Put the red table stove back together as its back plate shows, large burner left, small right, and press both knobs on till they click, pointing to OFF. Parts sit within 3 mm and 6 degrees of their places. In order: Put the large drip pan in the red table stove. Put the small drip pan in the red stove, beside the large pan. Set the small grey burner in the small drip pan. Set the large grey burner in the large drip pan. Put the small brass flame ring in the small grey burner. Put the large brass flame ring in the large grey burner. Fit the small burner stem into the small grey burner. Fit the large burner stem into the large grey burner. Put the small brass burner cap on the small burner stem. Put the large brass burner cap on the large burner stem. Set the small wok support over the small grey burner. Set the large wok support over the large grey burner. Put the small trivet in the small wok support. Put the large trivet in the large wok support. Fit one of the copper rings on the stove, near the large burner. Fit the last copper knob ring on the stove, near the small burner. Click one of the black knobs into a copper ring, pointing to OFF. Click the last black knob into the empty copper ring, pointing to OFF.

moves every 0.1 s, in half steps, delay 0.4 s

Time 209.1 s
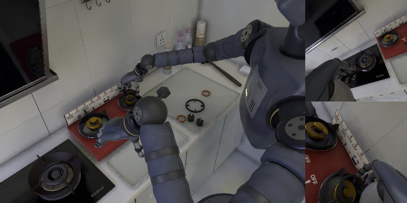C543 R465725514499600500402499518047t515504624i515588625m506545563r490542556l478542551e569667515 L477651369500600500588500452096t515512623i521394624m504394625r487393622l472396602e521641289

Rt501499502i500501502m500499505r500499502l500500501
Rt501489500i501513499m500500507r500499504l501499503
Rt501489500i501516498m500501507r500497507l501498506
Rt499487497m500500506r500499507l501498507
Rt499492498m500499505r500499505
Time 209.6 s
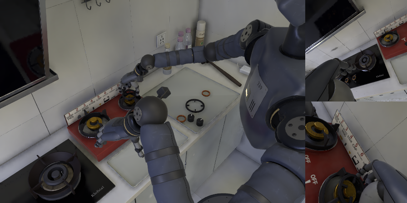C543 R465725514499600500402499518048t516504625i515589626m506545564r490543556l478542551e569667515 L477651368499600500588500452096t515512623i521394624m504394625r487393622l472396602e521641289

Ri500501500r500500503l500499502
Rr500500502l500500501
R500488500t499513501i499492501l500500501
R503468500t499511501i499489501
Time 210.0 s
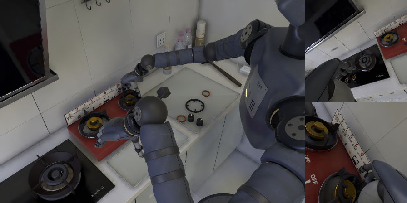C543 R465725514499600500402499518068t516491624i516605624m506544572r490540564l479539558e569667515 L477651369500600500588500452096t515512623i521394624m504394625r487393622l472396602e521641289

R520458500500510500500t500513501i500485499
R550464500500522500500t500509497i500487492
R572478497500532500500t501511490i501486484
R580490497500534500500t501513483i501489485
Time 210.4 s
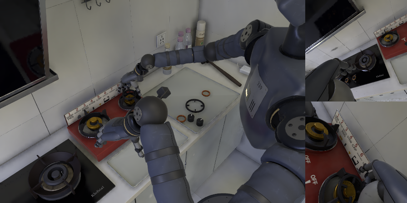C543 R465724513499600500402499518062t515495624i515601625m506543575r490540566l479539559e569667516 L477651368500600500588500452096t515512623i521394624m504394625r487393622l472396602e521641289

R580500497500536500500i501490490e559490514
R580504497500536497500t501510491i501490497
R578508496500536497500t500505498i500498499
R578514496498536499500t501514496i502490496m500500497r500500498l500500498
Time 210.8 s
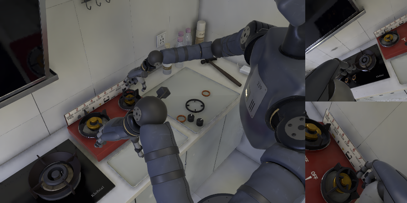C543 R476717513498600500406498535038t515509619i516581614m506543575r490540566l479539560e577664520 L477651369500600500588500452096t515512623i521394624m504394625r487393622l472396602e521641289

R581520496500536500500t500503499i500498500m499500500r499500500l501500500
R582524497501536498500t500501499r500500501l501500500
R580528497500536497500t500498501m500500501r500500501l500500501
R578532496498534499500t500505499i501493498m500500499r500500499l500500499
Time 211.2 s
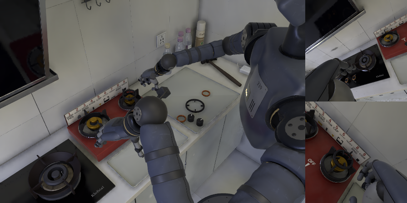C543 R493718513499600501419499559023t517520607i517572608m506543574r490540566l479539560e590663522 L477651369500600500588500452096t515512623i521394624m504394625r487393622l472396602e521641289

R578536496500534500500t502515495i503485493m501500497r500500497l500500498
R580536497501536498500t500499500i500501500m500500501r500500501l500500501e547512478
R580536497500536497500t500495501r500500501l500500501e545510476
R578536496498536499500i498510504e546512472
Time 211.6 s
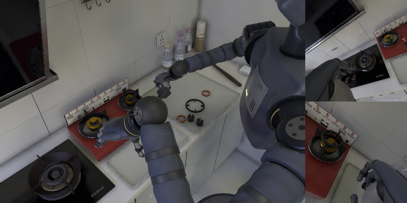C543 R510723512499600500437499578018t517524606i517569608m506543574r490540566l479539559e601664520 L477651368500600500588500452096t515512623i521394624m504394625r487393622l472396602e521641289

R579536494500536500500e548514469
R579534494500536500500
R578536496498534499500
R580542497500534497500
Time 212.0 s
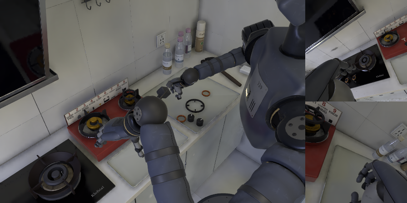C543 R527731512499600500460499592014t517526606i518567607m506543574r490540566l479539560e612667515 L477651369500600500588500452096t515512623i521394624m504394625r487393622l472396602e521641289

R571552498501532498500e536512462
R555564496500524500500e522516464
R534564498500516500500e509520472
R513556500
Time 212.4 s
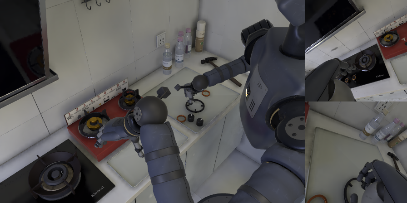C543 R544739511499600500485500599017t517524606i517569608m506543575r490540566l479539560e623669508 L477651368500600500588500452096t515512623i521394624m504394625r487393622l472396602e521641289

R502536501
R498516499
hold
hold
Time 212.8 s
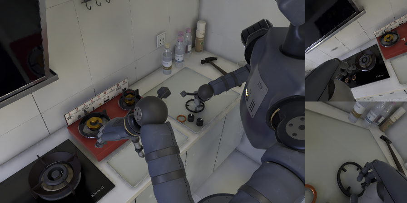C543 R555752511499600500502500600017t517524606i517569608m506543575r490540566l479539560e628672501 L477651368499600500588500452096t515512623i521394624m504394625r487393622l472396602e521641289

hold
R502512501
R502524501
R503526500
R501522498
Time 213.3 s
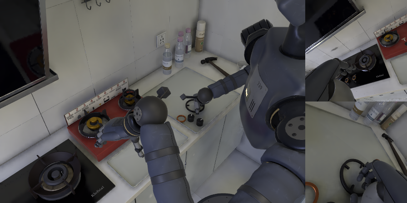C543 R555755510500600500502500600017t517524606i517569608m506543575r490540566l479539560e627675499 L477651368499600500588500452096t515512623i521394624m504394625r487393622l472396602e521641289

R500512500
hold
hold
hold
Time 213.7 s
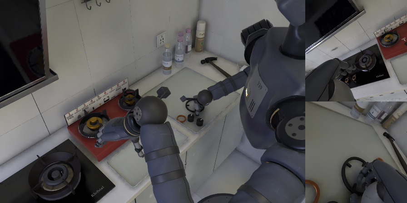C543 R555759511500600500501500600017t517524606i517569608m506543575r490540566l479539560e627676498 L477651369500600500588500452096t515512623i521394624m504394625r487393622l472396602e521641289

hold
Rt500504501i500496501
hold
R500502500498500499500t500504500i500495500
Rt500503500i500495500
Ri500495500
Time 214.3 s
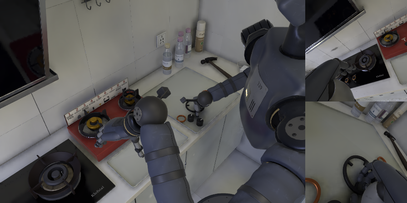C543 R555760511500600500501500600017t517524606i517569607m506543575r490540566l479539560e627677497 L477651368500600500588500452096t515512623i521394624m504394625r487393622l472396602e521641289

Rt500502500
Rt501502498i501496498m500500499
Rt502514493i503487493m500500497r500500498l500500498
Rt503523487i505479486r500500497l501500497
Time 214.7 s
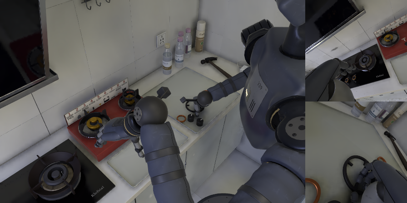C543 R555760511500600500501500600010t517528606i518564607m506543575r490540566l479539560e626677497 L477651368499600500588500452096t515512623i521394624m504394625r487393622l472396602e521641289

Rt503526485i505477484m500500497
Rt503527484i505475483m500500497r500500497l501501497
Rm500500497r500500497
Rm500500497l500500498
Ri506474482m500500497r500500497l500500498
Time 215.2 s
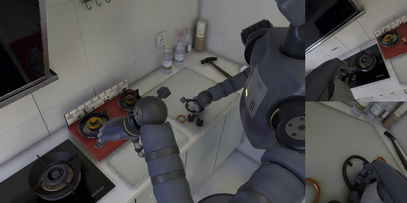C543 R555760511500600500501500600007t518530606i519562607m506543572r490540564l479539558e626677497 L477651368500600500588500452096t515512623i521394624m504394625r487393622l472396602e521641289

hold
R500498500503500500500m500500497r500501497l500501498
R500492500
R500484500504500501500
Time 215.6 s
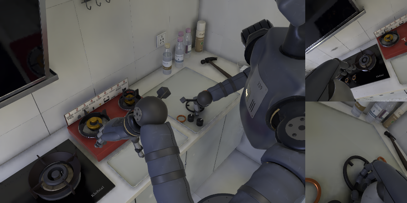C543 R555760510500600500501500600007t518531606i518563607m506543569r490540561l479540555e626677497 L477651368499600500588500452096t515512623i521394624m504394625r487393622l472396602e521641289

R500482500506500499500m500501498r500501498l500501498
R498472499504500501500
R498454499e507482518
R484438495503494500500i506473480m500501499r499502499
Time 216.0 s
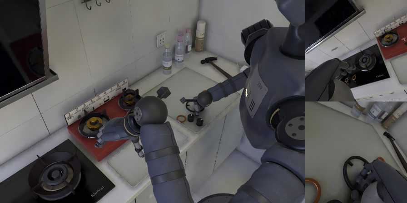C543 R555760510500600501501499600006t518532606i518563608m506543565r490541558l479540553e626677497 L477651369500600500588500452096t515512623i521394624m504394625r487393622l472396602e521641289

R455430486501482498500
R428432479500472500500
R412440474500466500500e449502532
R404448471500462500500e437506530
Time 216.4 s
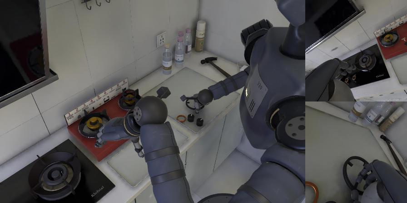C543 R555753510500600504501496600007t518532606i518563608m506544563r490542556l478541551e628675498 L477651368500600500588500452096t515512623i521394624m504394625r487393622l472396602e521641289

R403450470500460500500e435508526
R403452470500460500500e433508520
R404450471500462500500e431506518
R404452471499462502500e429506514
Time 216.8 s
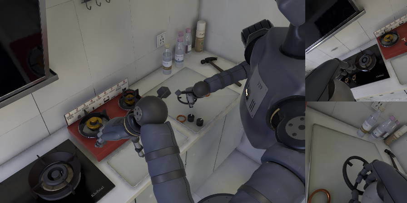C543 R541739506499600504483496598007t518532606i518563608m506545563r490543556l478541551e621674504 L477651369499600500588501452096t515512623i521394624m504394625r487393622l472396602e521641289

R403456470499462502500e429504512
R403462470500462500500
R403470470500462500500
R406480469499462502500
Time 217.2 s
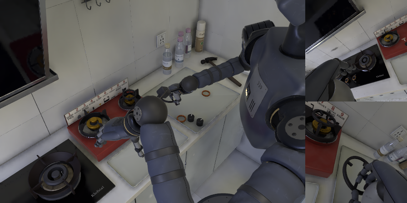C543 R520729500499600504456496590007t518532606i518563608m506545563r490543556l478541551e606676509 L477651369499600500588501452096t515512623i521394624m504394625r487393622l472396602e521641289

R404486471500462503500
R404490471500462503500
R403494470499462502500
R403494470499462502500e427492490
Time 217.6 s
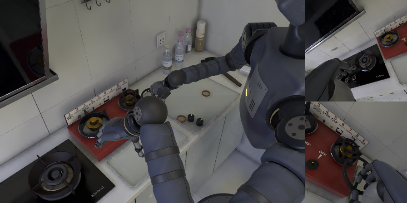C543 R499721493498600503432497573007t518532606i518563608m506545563r490543556l478541551e590677510 L477651369499600500588500452096t515512623i521394624m504394625r487393622l472396602e521641289

R404494468499460502500
R404494471499460502500
R404496471499462502500
R404496471499462502500
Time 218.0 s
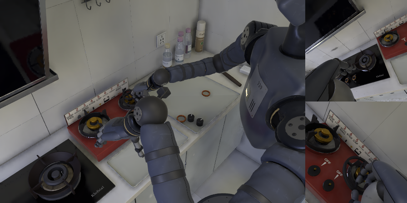C543 R479719487497600502414496551007t518532606i518563608m506545563r490543556l478541551e575677507 L477651369499600500588500452096t515512623i521394624m504394625r487393622l472396602e521641289

R404496468499462502500
R409504472499464502500
R418520473499468502500
R440534480499476502500
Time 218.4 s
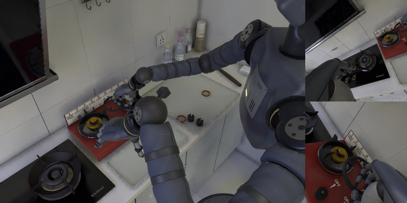C543 R458718480497600501403497524007t518532606i518563608m506545563r490543556l478541551e558675503 L477651369499600500588500452096t515512623i521394624m504394625r487393622l472396602e521641289

R473544490
R497540498
hold
R503504502502500501500
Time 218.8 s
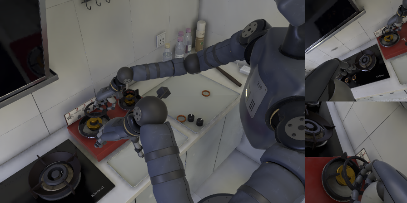C543 R438719474497600500400497498007t518532606i518563608m506545563r490543556l478541551e542669495 L477651368499600500588500452096t515512623i521394624m504394625r487393622l472396602e521641289

R502500501
hold
R498500499499500502500
R499500502498498503500
